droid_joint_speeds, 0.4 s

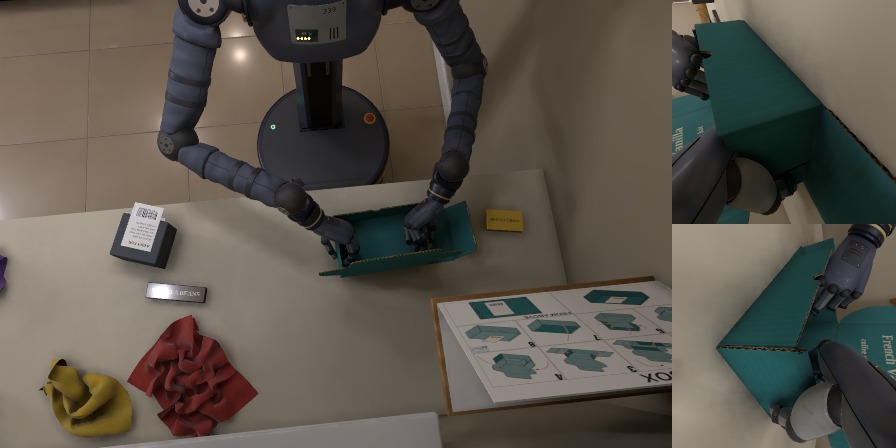R joints 45 26 -64 96 43 -47 -43, 570 4 34, 62 -1 -78, -2 100 -3, 10, tips 16 37 123, 20 63 125, 4 61 124, -12 60 120, -27 61 109. L joints 7 31 -14 107 47 -47 -90, 569 222 28, 81 17 -57, -11 98 14, 0, tips 14 -38 124, 24 -51 126, 7 -51 124, -10 -43 56, -22 -42 51. Torso joints 709. Base. Camera 801 -29 1279, -24 2 -97, 10 100 0

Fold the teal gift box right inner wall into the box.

[0.10, -0.06, -0.01, -0.17, 0.33, -0.11, -0.10, 1.00, -0.003, 0.011, -0.008, 0.001, 0.000, -0.002, 0.000, 0.003, 0.002, 0.000, 0.001, 0.002, 0.000, 0.000, 0.000, -0.01, 0.01, 0.00, 0.00, 0.01, 0.01, -0.01, 1.00, 0.000, 0.000, 0.000, 0.000, 0.000, 0.000, 0.000, 0.000, 0.000, 0.000, 0.000, 0.000, 0.000, 0.000, 0.000, 0.000, 0.000, 0.000, 0.000]
